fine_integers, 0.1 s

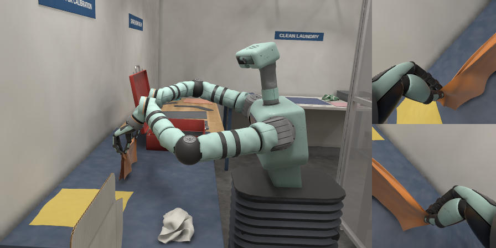R 641 -100 123, 0 0 -100, 100 1 0, 0, tips 12 29 105, 18 40 105, 4 42 106. L 639 115 123, -1 0 -100, -100 -2 1, 0, tips 13 -30 105, 18 -42 105, 4 -42 105. Base. Camera 346 1336 528, 4 -97 -23, -100 -5 4
64141,-9956,12344,-22079,-22336,-33,0,1241,2946,10508,1803,4049,10498,384,4152,10579,63938,11473,12330,22394,-22003,-135,0,1301,-3029,10462,1786,-4243,10546,401,-4190,10505,0,0,0

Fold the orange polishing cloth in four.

62341,-10028,11382,-22066,-22348,-18,24,1348,4304,10034,1719,3316,10154,405,3655,10327,62175,11494,11359,22386,-22009,-142,0,1337,-4121,10106,1748,-3498,10236,411,-3962,10353,7,23,1
